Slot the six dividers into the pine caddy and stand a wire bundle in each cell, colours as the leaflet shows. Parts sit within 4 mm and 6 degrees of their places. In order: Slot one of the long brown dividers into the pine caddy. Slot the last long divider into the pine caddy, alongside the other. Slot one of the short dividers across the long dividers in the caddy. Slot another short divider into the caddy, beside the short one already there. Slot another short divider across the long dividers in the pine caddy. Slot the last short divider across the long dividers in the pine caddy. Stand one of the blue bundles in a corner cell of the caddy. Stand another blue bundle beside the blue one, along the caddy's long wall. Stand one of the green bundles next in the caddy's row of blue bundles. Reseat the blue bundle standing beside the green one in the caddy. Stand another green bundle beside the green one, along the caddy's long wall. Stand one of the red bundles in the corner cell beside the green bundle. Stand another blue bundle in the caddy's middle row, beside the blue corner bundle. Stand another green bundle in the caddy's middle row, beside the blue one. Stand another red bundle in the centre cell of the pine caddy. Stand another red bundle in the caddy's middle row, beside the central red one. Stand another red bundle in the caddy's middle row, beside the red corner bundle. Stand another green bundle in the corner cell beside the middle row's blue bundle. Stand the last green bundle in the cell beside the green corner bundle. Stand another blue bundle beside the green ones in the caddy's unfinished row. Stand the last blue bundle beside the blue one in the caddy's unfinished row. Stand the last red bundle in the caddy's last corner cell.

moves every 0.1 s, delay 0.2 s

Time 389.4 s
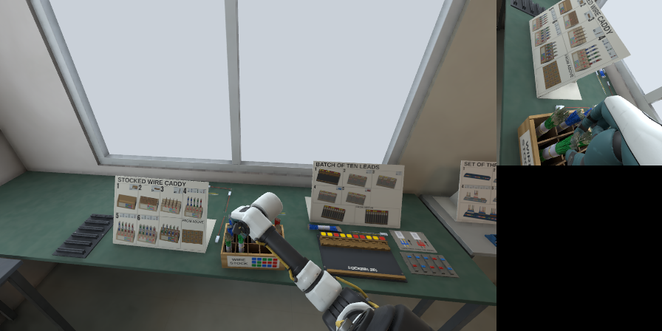C532 R493661383501600505432497573010t516529624i516563626m506545563r490543556l479540553e553630299 E460532

hold
hold
hold
R500500499t501509498i501491498l500499501
Rt500499500i500499500l500500501
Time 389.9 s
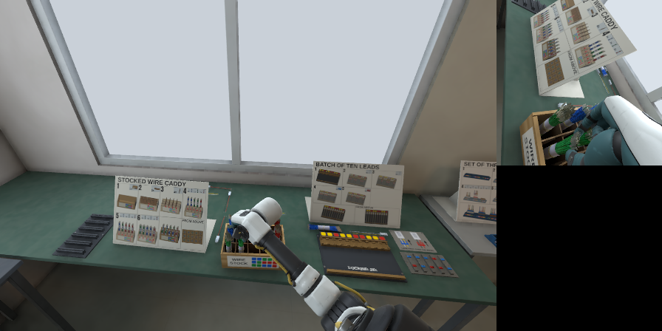C532 R493663383500600505432497573010t516529624i516563626m506545563r490543556l479540553e552631298 E460532

Rt500498500i500502500l500501500
Rt500496500i500504500l500501500
Rt500495500i500507500m500500502r500499502l501500501
Ri500505499m500497504r501497503l501499504
Rt500499500m500500507r500498506
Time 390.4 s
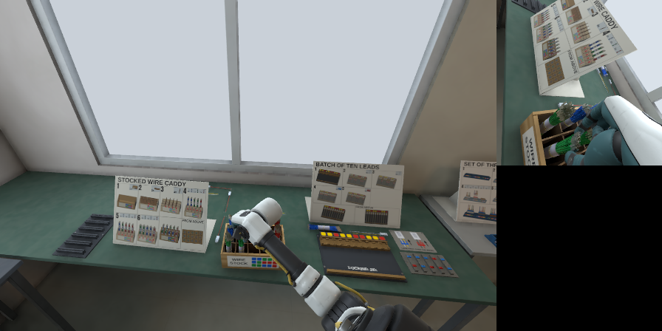C532 R493663383501600505432497573017t516525624i515568626m506545563r490542556l478540553e552631298 E460532

Rm500500506r500499504l501499504
Ri499500500m500500506
Rm500500502r500500502
Rm500500502r500500502l500500502
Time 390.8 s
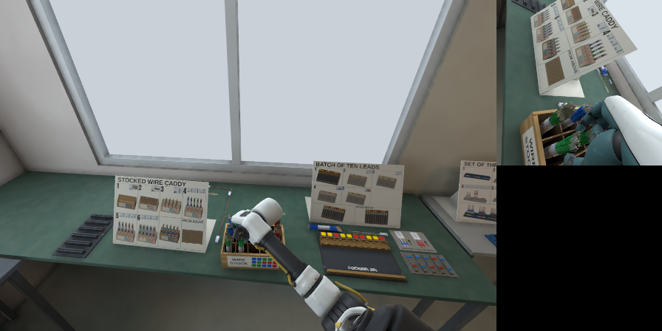C532 R493663383501600505432497573019t516523624i515571625m506544571r490540562l479539558e552631298 E460532

Ri500499500m500500502r500500502
Rm500500502r500500502
R499497499t499499500i500500501m500500502r500500502
R499488499i500500501r500500502
R499478500i501500500
